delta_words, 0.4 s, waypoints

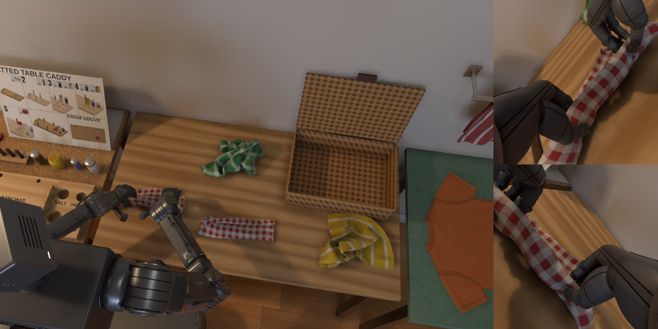R -270 1385 544, 0 100 0, -6 0 100, 3, tips 13 28 104, 18 44 106, 4 43 104, -11 41 103, -23 65 92. L -408 1385 551, 0 100 0, -41 0 -91, 4, tips 14 -27 104, 17 -45 105, 4 -42 105, -11 -42 103, -23 -41 92. Base. Camera 1420, 1 89 45, 100 -1 0

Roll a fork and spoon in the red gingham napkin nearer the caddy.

R up 11 near 2 tipaway 0 close 3t500505499i499496499m500499499r501499499l500499500 L left 1 up 10 near 1 close 4t500495499i500503500m500501499r500504499l500501500 B500500500
